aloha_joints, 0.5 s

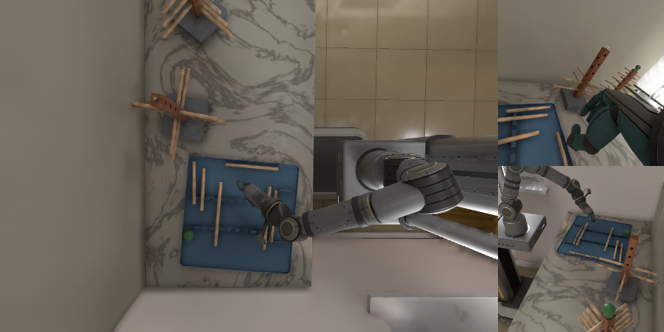R joints -2 12 22 116 112 -50 -52, 512 65 224, 30 3 -95, 57 -81 15, 10, tips 15 24 91, 14 56 92, 5 37 62. Torso joints 571. Base. Camera 519 -45 1106, -3 3 -100, -100 0 3
[-0.037, 0.208, 0.387, 2.019, 1.952, -0.868, -0.912, 0.12, 0.015, 0.024, 0.091, 0.014, 0.056, 0.092, 0.005, 0.037, 0.062, 0.571, 0.000, 0.000, 0.000]

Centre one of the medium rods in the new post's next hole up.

[-0.189, 0.276, 0.488, 2.145, 1.764, -0.766, -0.831, 0.12, 0.015, 0.024, 0.091, 0.015, 0.056, 0.091, 0.005, 0.036, 0.062, 0.571, 0.000, 0.000, 0.000]
